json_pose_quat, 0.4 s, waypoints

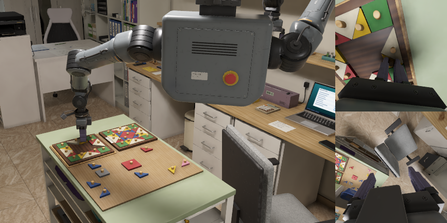R 496 -219 531, 0 0 -100, 0 -100 0, 94. L 370 642 36, 0 0 -100, 96 29 0, 18. Base. Camera -1138 -34 866, 91 15 -39, 17 -99 2
{"right": {"position": [0.496, -0.219, 0.531], "rotation": [0.000, 1.000, 0.000, 0.000], "gripper": 0.094}, "left": {"position": [0.370, 0.642, 0.036], "rotation": [0.001, -0.596, -0.803, 0.000], "gripper": 0.018}, "base": [0.000, 0.000, 0.000]}

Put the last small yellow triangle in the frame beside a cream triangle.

{"left": {"position": [0.370, 0.639, 0.056], "rotation": [0.001, -0.599, -0.801, 0.000], "gripper": 0.026}}
